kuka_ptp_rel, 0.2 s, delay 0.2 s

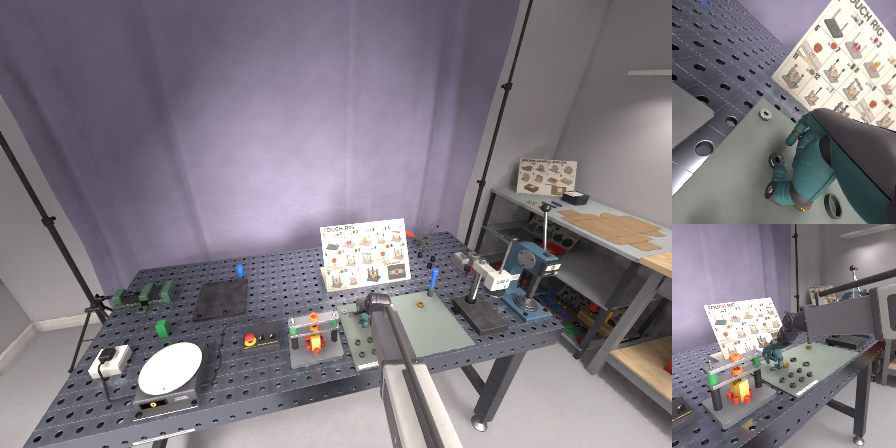R joints 5 77 180 10 -39 -15, 809 -34 871, 4 0 -100, 100 8 4, 16, tips 17 23 104, 17 72 105, 6 36 87, -9 31 79, -18 32 70. Torso joints 712. Base. Camera 45 160 1720, 88 -11 -47, -12 -99 0

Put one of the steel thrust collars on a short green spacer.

PTP_REL {A1 -0.04, A2 -0.49, A3 0.9, A4 0.07, A5 0.49, A6 -0.08}
GRIP(15.9)
